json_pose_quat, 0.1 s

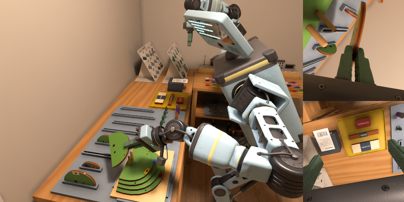R 352 -251 395, 0 0 -100, 0 100 0, 110. L 518 467 149, 88 -3 -47, 44 42 80, 7. Base. Camera 288 1016 635, 21 -86 -46, -97 -23 -2
{"right": {"position": [0.352, -0.251, 0.395], "rotation": [0.000, 0.000, -1.000, -0.001], "gripper": 0.110}, "left": {"position": [0.518, 0.467, 0.149], "rotation": [0.441, 0.470, 0.717, 0.266], "gripper": 0.007}, "base": [0.000, 0.000, 0.000]}

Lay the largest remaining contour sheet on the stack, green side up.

{"left": {"position": [0.502, 0.472, 0.149], "rotation": [0.473, 0.504, 0.661, 0.293], "gripper": 0.000}}
